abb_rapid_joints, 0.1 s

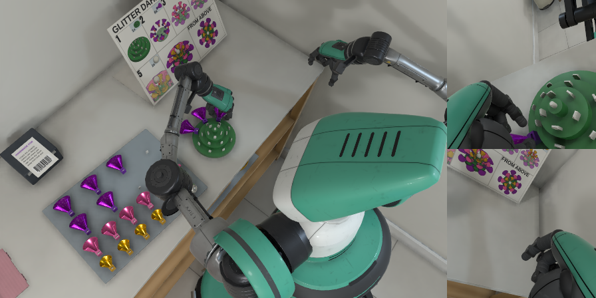R joints 105 103 -66 138 -92 80 -143, 388 -332 1032, -1 -1 -100, 100 -1 -1, 52, tips 15 1 125, 15 92 126, 6 43 74, -10 40 66, -22 39 59. L joints 85 7 -70 58 104 -93 -91, 513 -60 853, 5 -5 -100, 76 65 0, 7, tips 16 -32 123, 16 -65 125, 6 -43 72, -10 -41 65, -21 -39 58. Torso joints 190. Camera 27 384 1938, 31 -32 -89, -59 -80 8
T_ROB_R: MoveAbsJ [104.7,102.7,-65.8,137.5,-91.7,79.9,-143.4], vmax, fine, tool0;
T_ROB_R: g_MoveTo 51.6;
T_ROB_R: Set_thumb [14.6,1.2,124.8];
T_ROB_R: Set_index [15.0,92.2,125.9];
T_ROB_R: Set_middle [6.2,43.5,74.5];
T_ROB_R: Set_ring [-9.8,40.2,65.9];
T_ROB_R: Set_little [-21.5,39.3,59.5];
T_ROB_L: MoveAbsJ [84.5,6.7,-70.2,57.8,103.6,-92.6,-91.2], vmax, fine, tool0;
T_ROB_L: g_MoveTo 6.7;
T_ROB_L: Set_thumb [15.6,-32.4,123.3];
T_ROB_L: Set_index [15.7,-64.7,124.7];
T_ROB_L: Set_middle [6.4,-43.5,72.3];
T_ROB_L: Set_ring [-9.6,-40.5,64.5];
T_ROB_L: Set_little [-21.5,-39.5,57.9];
Set_torso [189.8];

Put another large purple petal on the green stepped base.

T_ROB_R: MoveAbsJ [104.8,102.7,-65.8,137.5,-91.7,80.0,-143.4], vmax, fine, tool0;
T_ROB_R: Set_thumb [15.3,1.0,124.1];
T_ROB_R: Set_index [14.9,92.3,125.9];
T_ROB_R: Set_middle [6.3,43.5,74.6];
T_ROB_R: Set_ring [-9.9,40.3,66.4];
T_ROB_R: Set_little [-21.2,39.1,59.9];
T_ROB_L: MoveAbsJ [87.8,8.4,-70.7,59.8,106.7,-93.4,-88.4], vmax, fine, tool0;
T_ROB_L: g_MoveTo 9.4;
T_ROB_L: Set_thumb [15.6,-31.4,123.3];
T_ROB_L: Set_index [15.7,-65.7,124.7];
T_ROB_L: Set_middle [6.2,-43.1,74.7];
T_ROB_L: Set_ring [-9.6,-40.5,66.3];
T_ROB_L: Set_little [-20.6,-39.4,59.8];
